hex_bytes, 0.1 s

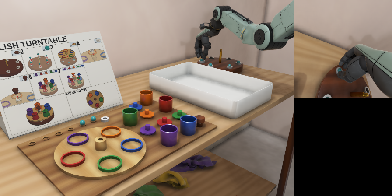R 296 374 1500, 0 100 0, -32 0 95, 20, tips 19 36 149, 31 76 150, 8 76 150, -13 49 80. Base. Camera 1245, 0 38 92, 100 1 0

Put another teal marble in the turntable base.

8AB78E7997FA8017ACCB180080080080080080080080C800800800800800800800
